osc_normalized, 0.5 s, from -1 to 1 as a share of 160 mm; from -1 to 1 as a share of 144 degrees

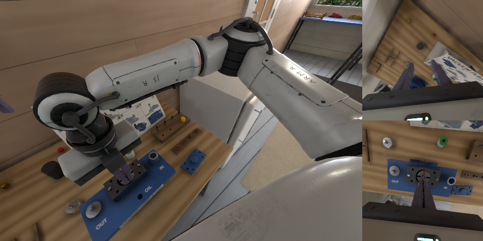R 332 42 943, -1 0 -100, 36 -93 0, 3. L 540 282 1087, 0 0 -100, 91 -41 0, 54. Base. Camera 143 -34 1310, 63 -29 -72, -42 -91 0

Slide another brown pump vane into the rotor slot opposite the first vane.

[-0.003, 0.000, -0.065, -0.001, -0.003, 0.000, 1.00, 0.000, 0.000, 0.000, 0.000, 0.000, 0.000, 0.15, 0.000, 0.000, 0.000]
